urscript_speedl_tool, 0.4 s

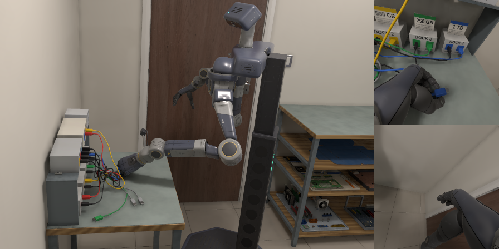R 33 700 2128, 0 100 0, -95 0 30, 96, tips 15 -12 123, 21 106 124, 4 106 125, -13 107 122, -28 104 102. L -216 818 1535, -17 71 68, 91 -15 38, 10, tips 15 -29 124, 16 -65 125, 7 -43 74, -9 -40 66, -21 -39 59. Base. Camera 834, 3 36 93, 100 -8 0

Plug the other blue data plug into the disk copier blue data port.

speedl(in_tool([0.000, 0.000, 0.000, 0.00, 0.00, 0.00]), a=5) # right
rq_move(0) # right
set_thumb([0.000, 0.000, 0.000]) # right
set_index([0.000, 0.000, 0.000]) # right
set_middle([0.000, 0.000, 0.000]) # right
set_ring([0.000, 0.000, 0.000]) # right
set_little([0.000, 0.000, 0.000]) # right
speedl(in_tool([0.000, -0.001, 0.000, -0.05, 0.01, 0.00]), a=5) # left
rq_move(228) # left
set_thumb([0.000, 0.000, 0.000]) # left
set_index([0.000, 0.000, 0.000]) # left
set_middle([0.000, 0.000, 0.000]) # left
set_ring([-0.001, 0.000, 0.003]) # left
set_little([0.000, 0.000, 0.000]) # left
set_base([0.000, 0.000, 0.000])
